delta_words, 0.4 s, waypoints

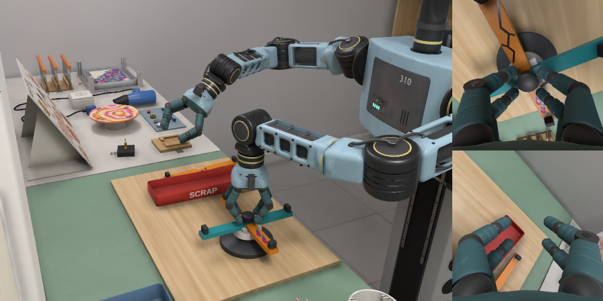R -126 496 1148, -60 64 -48, -80 -47 38, 44, tips 19 -30 131, 19 30 131, -19 30 131, -19 -30 131. L 66 605 923, 0 100 0, 100 0 3, 26, tips 18 21 131, 19 -21 131, -19 -21 131, -19 21 131. Base. Camera 697, 1 43 90, 100 -2 0

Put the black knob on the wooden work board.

R right 0 open 1t500500499i500500501m500500501r500500501 L left 1 cw 24 close 1t500500500i500500500m500499500r500501500 B500500500
